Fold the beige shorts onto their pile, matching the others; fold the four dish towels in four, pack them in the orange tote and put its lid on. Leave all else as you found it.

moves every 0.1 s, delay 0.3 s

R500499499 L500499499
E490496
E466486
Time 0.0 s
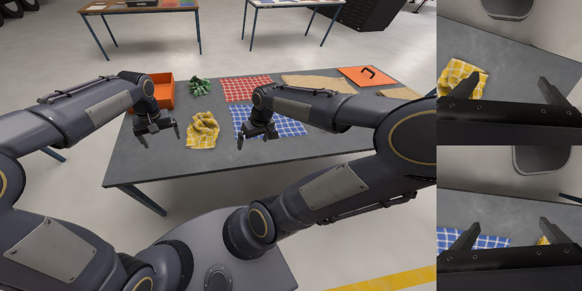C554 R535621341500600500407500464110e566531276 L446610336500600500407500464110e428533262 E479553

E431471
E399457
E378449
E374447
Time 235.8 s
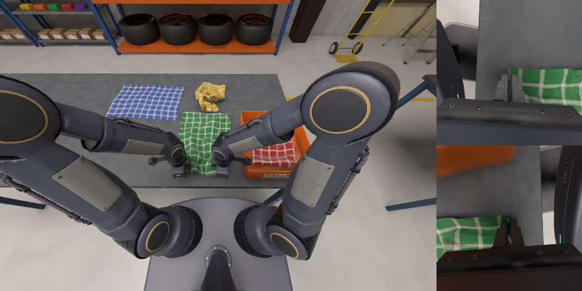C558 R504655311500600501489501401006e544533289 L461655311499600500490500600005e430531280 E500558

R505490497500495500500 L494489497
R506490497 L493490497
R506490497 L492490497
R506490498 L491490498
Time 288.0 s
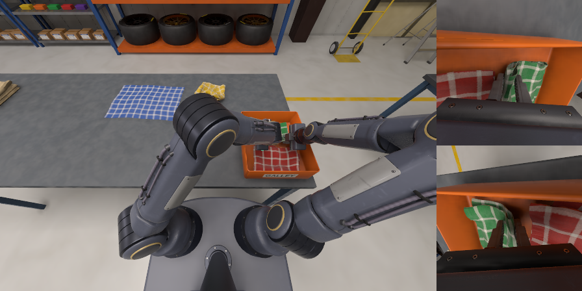C558 R583648352495588548500548412020e585536274 L547648352505587549500451587020e493547290 E500558

R499497492495500500500 L499498492494500500500
R499498490492500500500 L499498490492500500500
R499498488490500500500 L499498487491500500500
R500499487490500500500 L499498487491500500500
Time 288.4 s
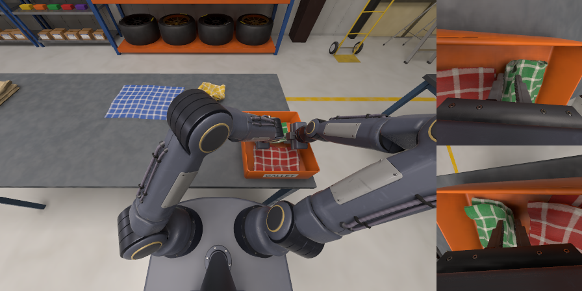C558 R583646351495589545499545411020e584535273 L547646351505590544500456590020e490547292 E500558

R499500486491500500500 L500499487491500500500
R499500487492500500500 L499500487492500499500
R499500488493500499500 L499501487492500499500
R499499489493500499500 L499500489493500500500
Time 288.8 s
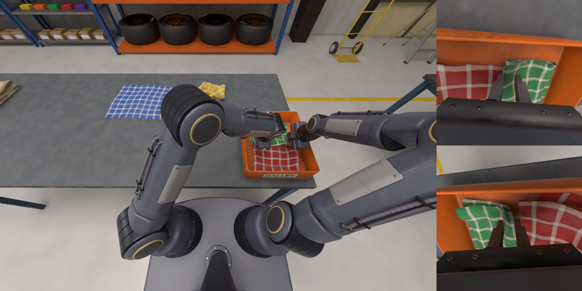C558 R583646346495594533499533406020e583534272 L547646346505594533500467594020e487547295 E500558

R499495489493500500500 L499496489493500500500
R499489489493500500500 L499489489493500500500
R499482489493500500500 L499482490492500500500
R499477491493500500500 L499478491493500500500
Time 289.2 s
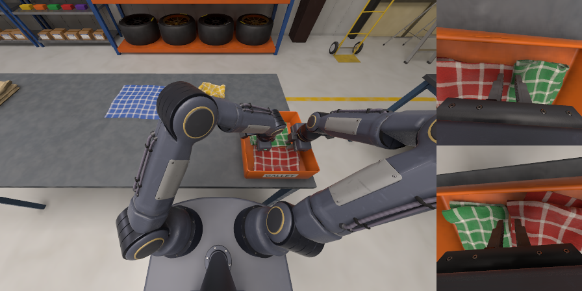C558 R583646341496597522499522403020e582534272 L547646341506597522500478598020e484547298 E500558

R500473494493500499500 L498473494494500501500
R502469497495500498500 L497469496495500502500
R504465498495500498500 L496465497495500502500
R505464497495500498500 L494464497495500502500
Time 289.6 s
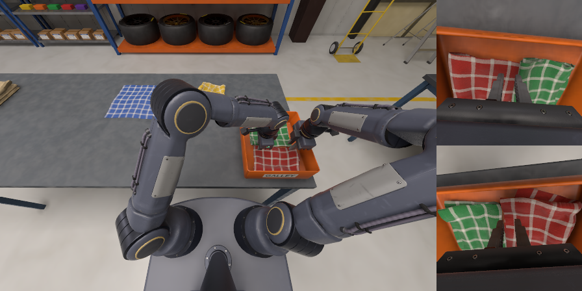C558 R583640337495599512499512401020e581533269 L547640338506599512500488599020e481546300 E500558

R505469497495500498500 L492469497495500503500
R505477497496500497540 L491477498496499503524
R505486497497500498540 L489486499497497501500
R504492496499500499540 L486492500499494500500
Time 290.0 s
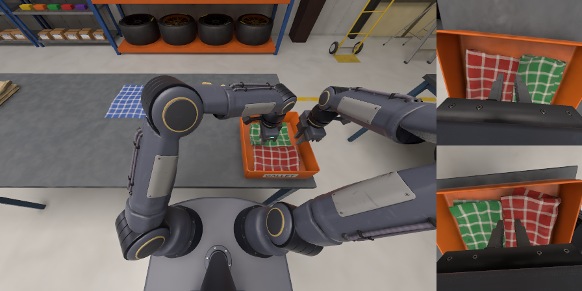C558 R584626336498600505500505400020e580531264 L546626336503600504500496600020e477544299 E500558

R503495494500500500540 L480495500500492500500
R503497492500500500540 L476496501500492500500
R503497490500500500533 L470497502500492500500
R503497488 L465497503500492500500
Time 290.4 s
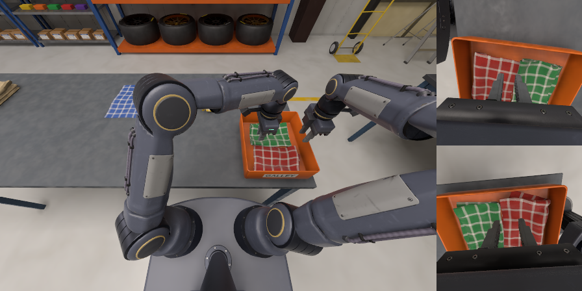C558 R587620335501600501500501400041e579531263 L541620336501600500496500600020e474543298 E500558

R503497486 L460497503500492500500
R504498485 L456498503500492500500
R504498484 L452498504500492500500
R503498483 L449498505500492500500
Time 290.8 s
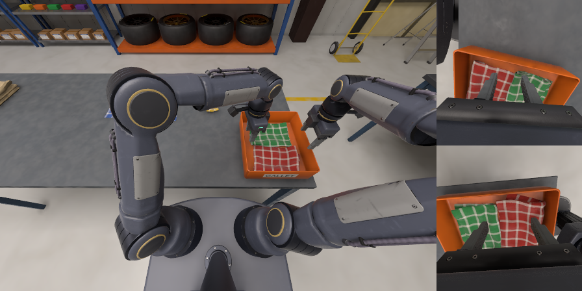C558 R588619332500600501500501400086e579531259 L530618337501600500484500599044e466538296 E500558

R502498482 L444498506500492501500
R502498482 L446499505500492501500
R501499488 L465499503500495500500
L486500500
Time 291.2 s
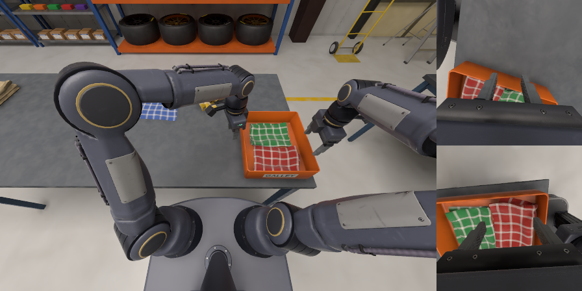C558 R590618326500600501500501400088e578530253 L511618339501600500473500596044e453534292 E500558

R500500499
hold
L500499499
hold
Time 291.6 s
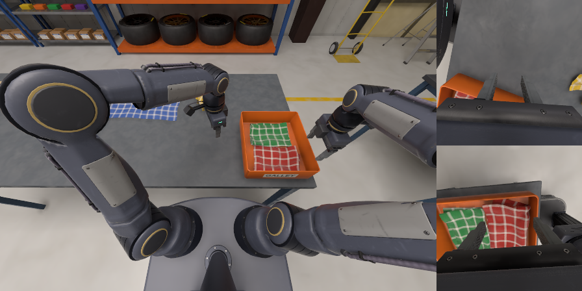C558 R591618321501600501500501400088e577530249 L496618341501600500466500594044e445532288 E500558

hold
L500499500
hold
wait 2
E500493
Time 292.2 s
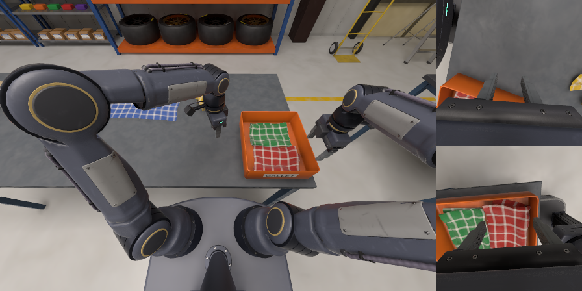C558 R591618321501600501500501400088e577530249 L496618341500600500466500594044e445532288 E500558

E500473
E500453
E500445
E500458
hold
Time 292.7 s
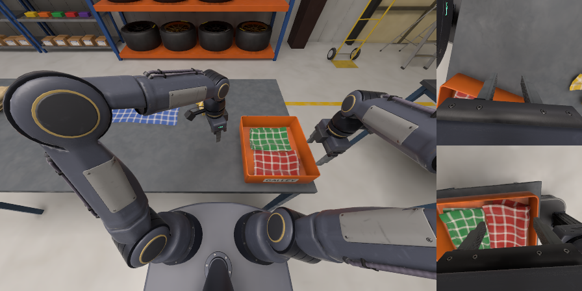C555 R591619320500600501500501400088e577531248 L496619341500600500466500594044e445533288 E500555

hold
hold
hold
hold
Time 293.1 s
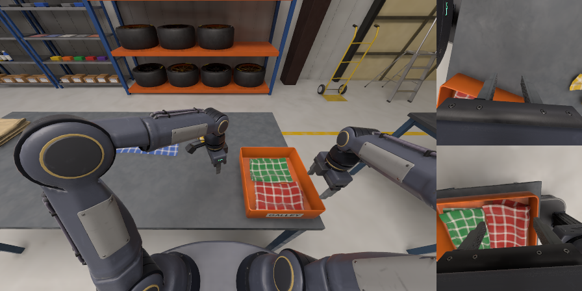C546 R591622317500600501500501400088e577534246 L496622338500600500466500594044e445537285 E500545

hold
R487500516501502500522 L490500512502500500540
R474501533503504501500 L481501525503500500540
R467501542504504501500 L476502532503500500540
R467501541504505501500 L476502532504500500540
R469500540504505500500 L476501530504500500540
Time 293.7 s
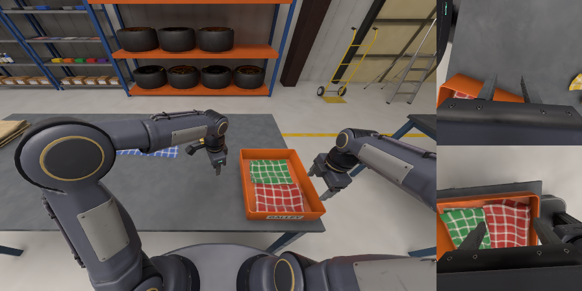C545 R589622320500600501498501400088e577534248 L495622340500600501466499594044e444537285 E500545

R468500541504505501500 L476500531504500500540
R468501541504504501500 L476501531504500500539
R468501541504504501500 L477501531504500500500
R468501541504505500500 L477501531504500500500
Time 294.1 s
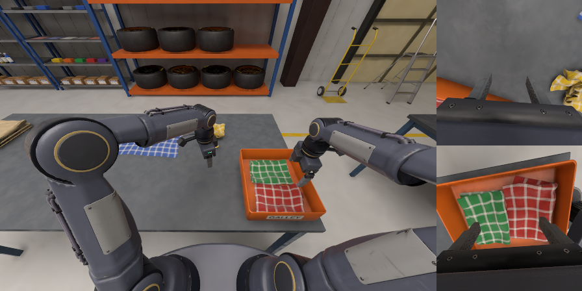C545 R577623337500600506492506401110e579536260 L486623353500600506466495594071e442539289 E500545

R468501541504505501500 L476501532504500500500
R468501540504505501500 L477502531504500500500
R468501541504505501500e482510535 L477501531504500500500
R469501541504505501500 L477501531504500500500
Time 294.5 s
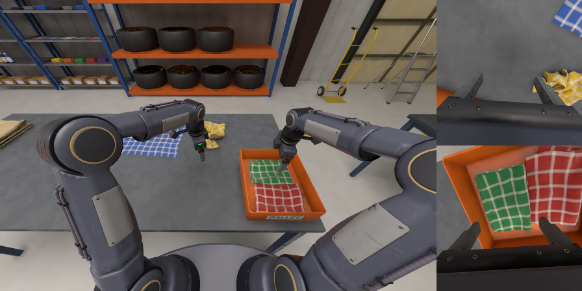C545 R564624354499599511485511402110e577538275 L476624366500599511466490594104e441542293 E500545

R469501541504504501500 L476500531504500500500
R469501541504504500500 L476501531504500501500
R468500541504505500500 L477501531504500501500
R469500540504505501500 L478501531504500500500
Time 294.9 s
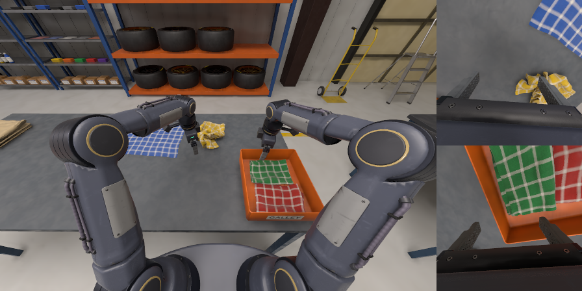C545 R551625371499599516478515404110e571543290 L467625379501599516466485593110e439546299 E500545

R469501540505505501500 L477501531504500500500
R470501540505505501500 L477501530504500500500
R471501537504504501500 L479500528504500500500
R481500524 L486500519
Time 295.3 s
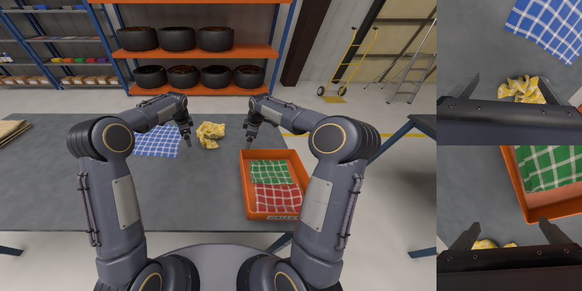C545 R538625389500598521471520406110e562550304 L457625393500598521466480592110e438552306 E500545

R493500508501501500500
hold
hold
hold
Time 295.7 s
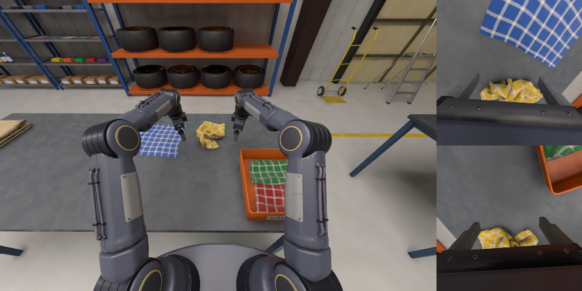C545 R527626403500597525466523409110e552560314 L449626404500597525466476591110e437558312 E500545

hold
R501499500
L501499499
R501500499
L501500499
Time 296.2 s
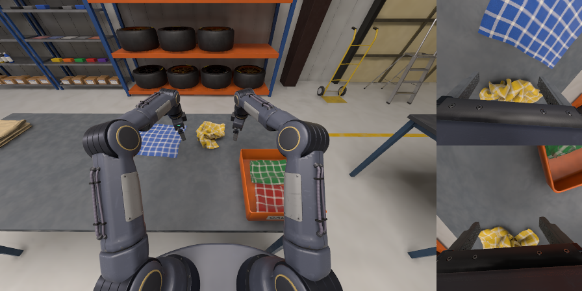C545 R527626404500597525466524409110e551560314 L449626404500597525466476591110e437558312 E500545

hold
hold
R507497489499499500460 L506500499500492498460
R514494480498498500460 L512501499499484496460
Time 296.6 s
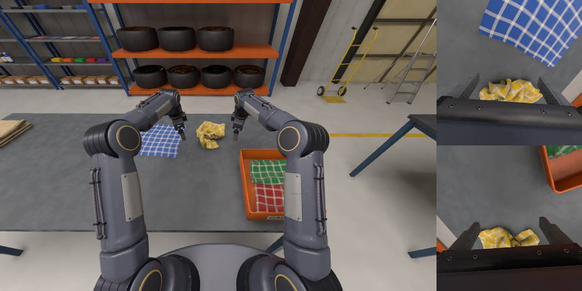C545 R527626404500597525466524409110e552560315 L449626404500597525466476591110e437558312 E500545

R518492475497498500460 L516501499499481495460
R518493475497498500500 L515502499498480495460
R517494476496498500460 L514502499498481494460
R516494477496498500500 L514503499498481494469
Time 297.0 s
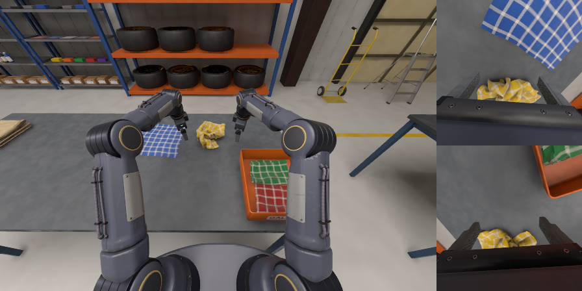C545 R530625400500597524467523408110e554557312 L452626404500597525456478587102e439558313 E500545

R515494477496498499500 L514502500499481495500
R515494477497498499500 L514503500499481495500
R514495478497498500500 L513503499498481495500
R514494478497498500500 L513503499498481495500
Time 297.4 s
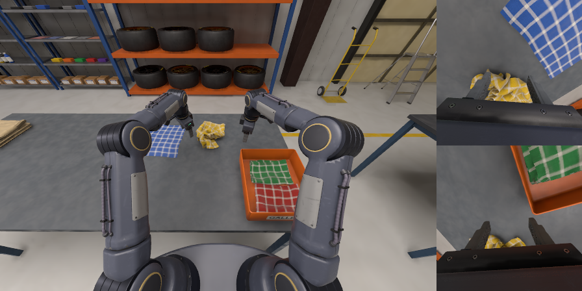C545 R537623391499598519470518407070e560551305 L458628404501597522432485572060e443560314 E500545

R513494479497498500500 L513503500498481494500
R512495479496498500500 L513503500499481494500
R511496480496497499500 L512502499499481495500
R510495480497498499500 L512503499498481495500
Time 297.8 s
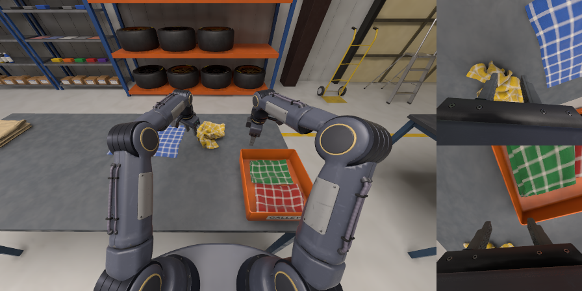C545 R542621382499599515473514405066e565547299 L463629404502598520414491551042e447561316 E500545

R509495480497498500500 L511504500498481495500
R508496481496498500500 L511504500498481494500
R508497482496498500500 L512503500499481494500
R507497482497498499500 L511503499499481495500
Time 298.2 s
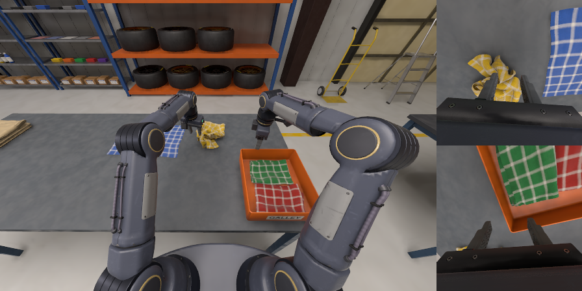C545 R547619374500599511476510403066e568544293 L469631405504598519403499525042e450563317 E500545

R505497482497498499500 L511503499498481495500
R504497483497498500500 L510503500498481495500
R502498484497498500500 L510504500498481494500
R502499485497498500500 L510504500499481495500
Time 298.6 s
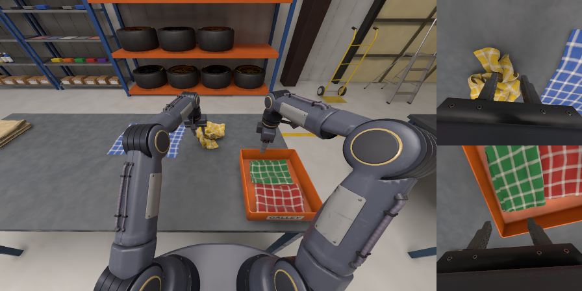C545 R551618366499600506479505402066e571542289 L473632405507598518400507498042e453564318 E500545

R500499485498497500500 L509504500498481496500
R500499486499498500500 L509504500497481496500
R499500487499498500500 L508504499496481496500
R499499487500498500500 L508505499496481496500
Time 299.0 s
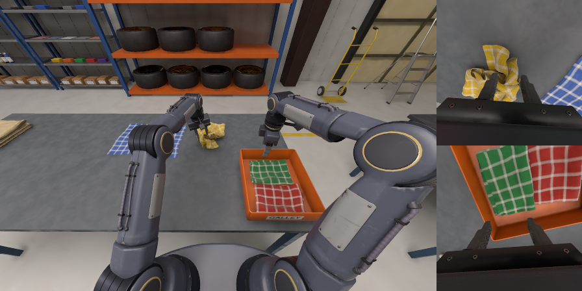C545 R552617360500600501482501402066e572541285 L478634406509598518406514470042e455566319 E500545

R500499487500498500500 L508504499496482497500
R500499487500498500500 L508504499496482497500
R499499487500498500500 L508504500496482497500
R498499487500497500500 L508505500496481497500
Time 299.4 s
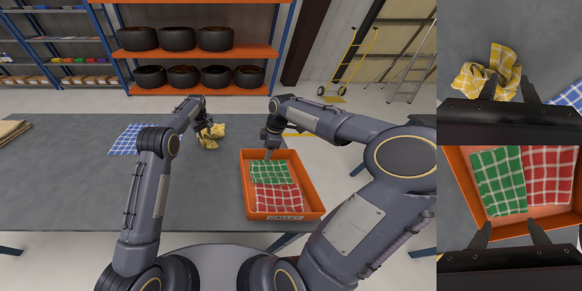C545 R552617355499600500485500401066e573539281 L481636406510598515418517445042e458569321 E500545

R498499488 L508505499496481497500
R499500488500498500500 L508506499496481496500
R498500488500498500500 L507505500496482496500
R498499489500497500500 L506506500496482497500
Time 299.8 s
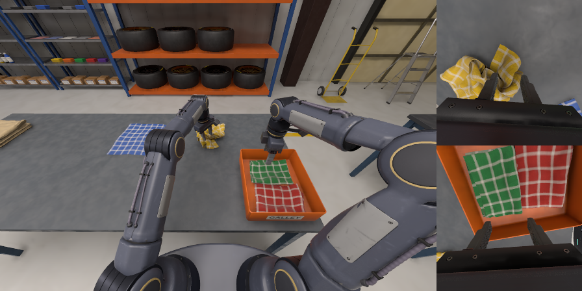C545 R552617350499600500488500401066e574538277 L485638406511599512436516424042e461573323 E500545

R497499489 L506505499496482497500
R498499490500498500500 L507506499496482497500
R497499490500498500500 L507505500497481496500
R496499490500498500500 L506506500497481497500
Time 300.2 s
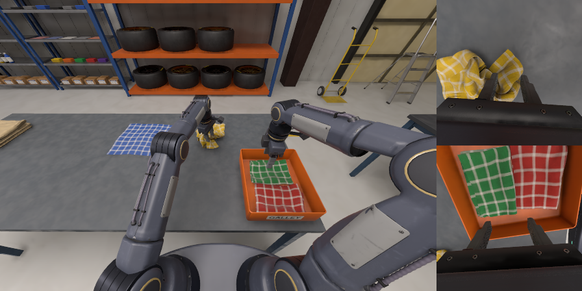C545 R551617345499600500491500400066e575537273 L488641406513599509460513409042e464577325 E500545

R496499490500498500500 L506506499496481497500
R496499491500498500500 L506506499496482497500
R495499492500498500500 L506506500496482496500
R494499492500497500500 L505506500496482496500
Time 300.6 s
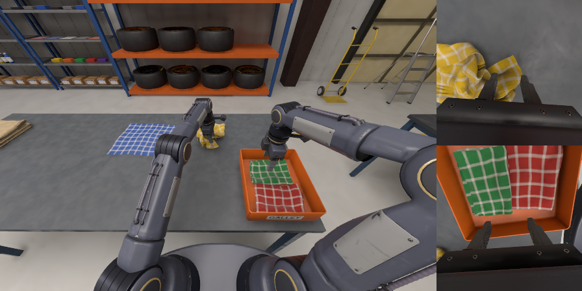C545 R550617342499600500494500400066e575536270 L491644407515599507486510401042e465580326 E500545

R494499492 L505506500496481497500
R494499493500498500500 L504505499497483497500
L503503499498489498500
R498500498 L500500499499495499500
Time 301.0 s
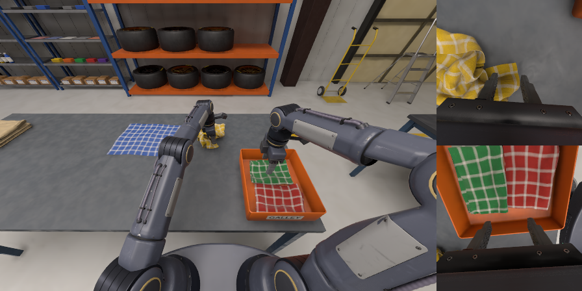C545 R548617338499600500498500400066e575536268 L494647407518598506513503401042e466584327 E500545

hold
L499499499
hold
hold
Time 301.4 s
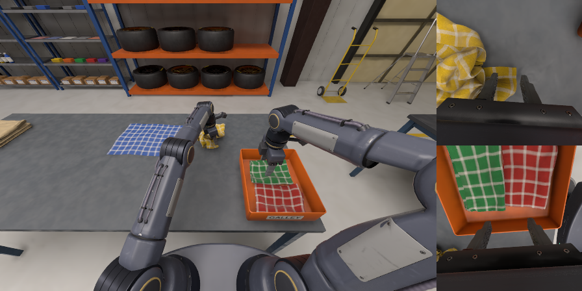C545 R547617337499600500499500400066e575535267 L495648407520598505529499404042e466586328 E500545

R499499499
R498499499 L498499498
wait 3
L501509499
L502518499501501500500
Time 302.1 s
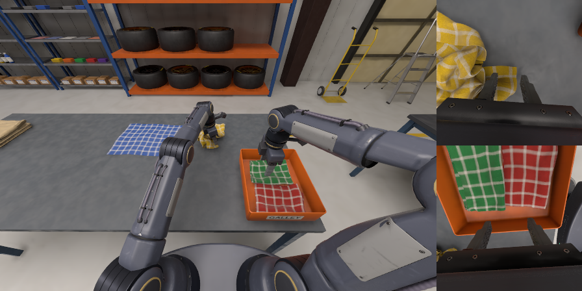C545 R546617337499600500499500400066e575535267 L495648407520598505530499404042e466585327 E500545

L502521498
L501516498
L500513498
L500510499
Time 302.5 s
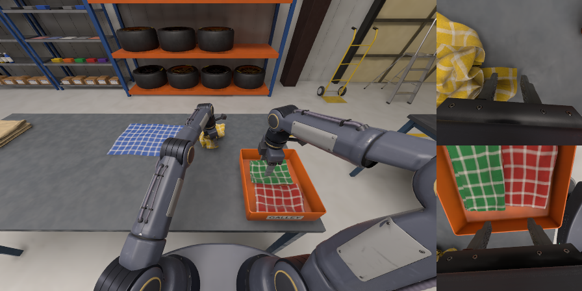C545 R546617337499600500499500400066e575535267 L495652407520598505529499404042e466586328 E500545

L500507499
L499505499
L499502499
hold
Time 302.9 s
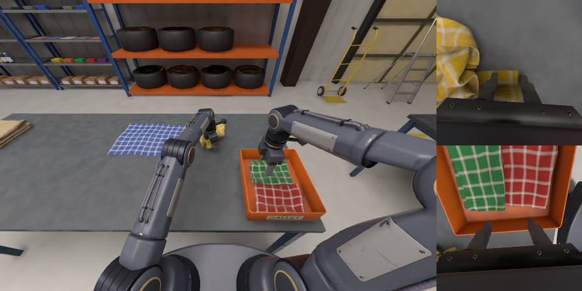C545 R546617337499600500499500400066e575535267 L496658407520598506529500404042e467587328 E500545

hold
L499501499500500500495
hold
hold
hold
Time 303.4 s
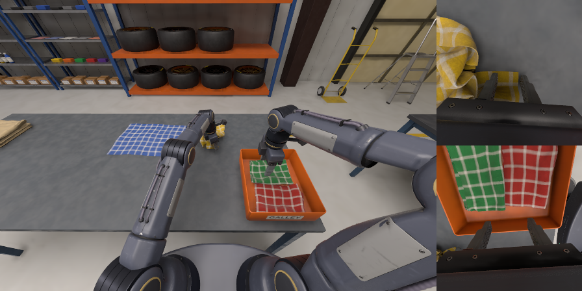C545 R546617337499600500499500400066e575535267 L496659407520598507529501404042e467588328 E500545

hold
hold
L499501498500500500495
hold
hold
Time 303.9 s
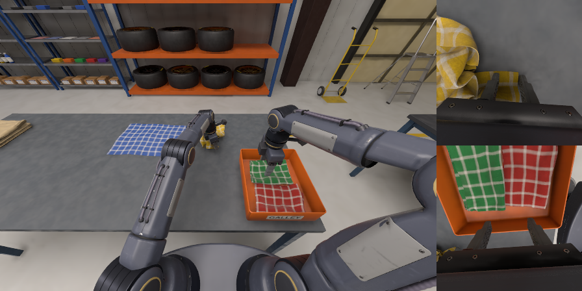C545 R546617337499600500499500400066e575535267 L496659407520598507529501404037e467587328 E500545

L499501498499500500500
L499501498499500500495
hold
hold
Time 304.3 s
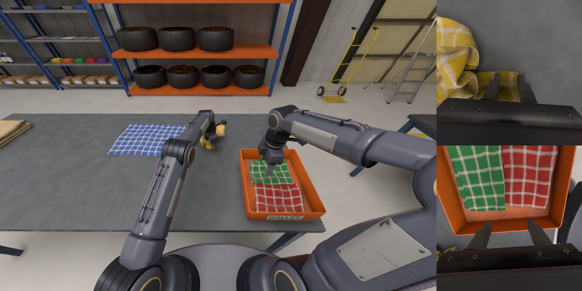C545 R546617337499600500499500400066e575535267 L496659407520598507529501404032e467587328 E500545

hold
L500501498499500500496
hold
hold
hold
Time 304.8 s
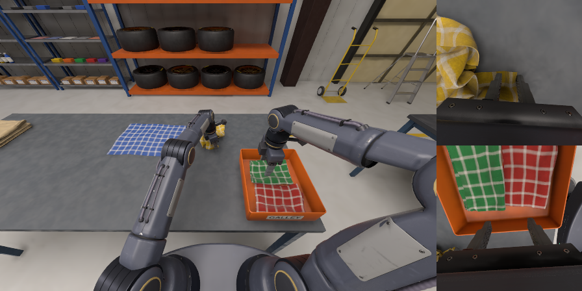C545 R546617337499600500499500400066e575535267 L496659407520598507529501404023e467587328 E500545

L499501498500500500495
hold
hold
hold
